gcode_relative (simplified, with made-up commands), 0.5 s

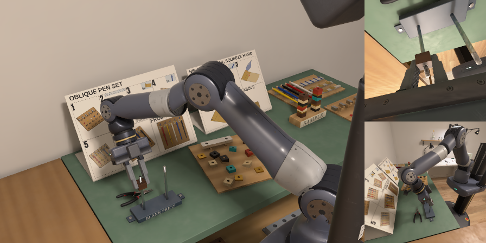R 517 217 121, -53 7 -85, -14 -99 1, 26. Base. Camera -283 668 876, 68 -52 -52, -63 -78 -4

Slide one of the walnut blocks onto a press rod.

G91 G1 X-0.2 Y0.2 Z-75.2 A0.0 B0.0 C0.0 S0.0
